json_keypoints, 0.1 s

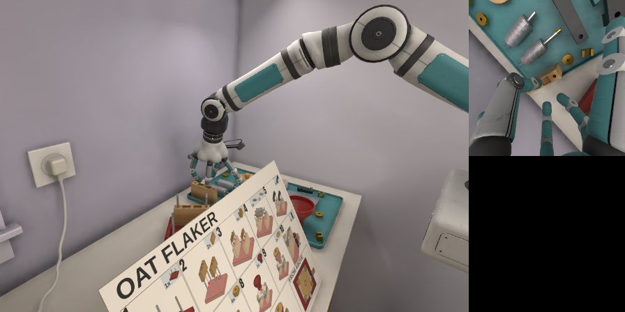R 748 200 883, 22 -8 -97, -16 98 -12, 37, tips 0 -26 146, 113 -37 129, 15 21 147, -16 22 147, -111 -36 131. Base. Camera 166 722 1259, 62 -70 -36, -73 -68 4
{"arm": {"points": [721.0, 209.8, 999.7, 752.1, 172.4, 886.4, 743.0, 228.5, 879.8], "thumb": [0.0, -26.4, 146.5], "index": [113.1, -36.7, 128.8], "middle": [15.5, 21.3, 146.8], "ring": [-15.8, 21.8, 146.8], "little": [-111.2, -35.8, 130.8]}, "base": [0.0, 0.0, 0.000]}

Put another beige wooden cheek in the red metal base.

{"arm": {"points": [721.6, 209.5, 992.4, 753.2, 172.3, 879.2, 744.0, 227.7, 872.6], "thumb": [0.0, -26.0, 146.8], "index": [112.6, -36.6, 129.2], "middle": [15.2, 21.8, 146.4], "ring": [-15.4, 21.8, 146.8], "little": [-113.7, -36.5, 128.3]}, "base": [0.1, 0.0, 0.000]}
